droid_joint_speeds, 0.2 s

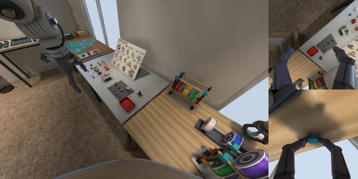R joints 80 75 -120 62 -47 4 68, 282 -702 800, 5 -20 -98, 97 26 -1, 20, tips 0 -19 145, 0 18 146. L joints 136 32 -121 105 -72 26 -15, 422 266 1107, 17 0 -99, 98 12 17, 115, tips 0 66 146, 0 -65 146. Torso joints 530. Base. Camera 98 0 1398, 67 2 -74, 3 -100 0

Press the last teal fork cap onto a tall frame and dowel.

[0.02, 0.01, 0.00, 0.01, -0.01, -0.01, -0.01, 0.97, 0.000, 0.023, -0.020, 0.000, -0.020, -0.024, 0.00, 0.00, 0.00, 0.00, 0.00, 0.00, 0.00, 0.09, 0.000, 0.000, 0.000, 0.000, 0.000, 0.000, 0.000, 0.000, 0.000, 0.00]
